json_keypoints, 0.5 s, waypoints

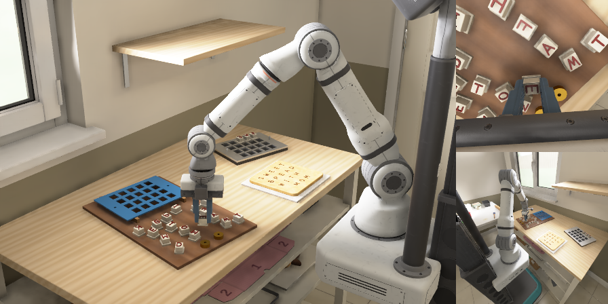R 454 293 51, 1 0 -100, -85 -52 0, 22. Base. Camera -370 1370 834, 52 -76 -40, -82 -57 0
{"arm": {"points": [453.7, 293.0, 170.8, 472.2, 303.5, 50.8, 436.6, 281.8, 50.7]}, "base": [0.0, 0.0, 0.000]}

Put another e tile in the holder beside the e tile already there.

{"arm": {"points": [540.1, 122.5, 199.6, 549.8, 124.6, 79.6, 530.5, 119.4, 79.7]}}
